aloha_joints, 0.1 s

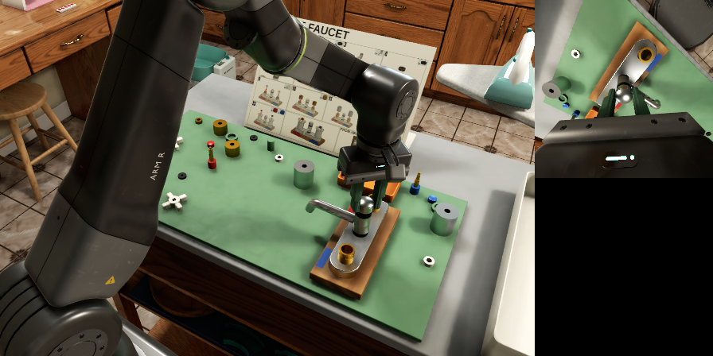R joints 13 42 82 0 55 122, 553 -184 133, 0 0 -100, -71 71 0, 29. Torso joints 491. Base. Camera -39 -360 715, 63 41 -66, 55 -84 0
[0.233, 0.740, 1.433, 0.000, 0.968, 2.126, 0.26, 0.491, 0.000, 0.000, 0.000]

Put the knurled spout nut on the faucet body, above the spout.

[0.231, 0.742, 1.430, 0.001, 0.969, 2.569, 0.00, 0.491, 0.000, 0.000, 0.000]
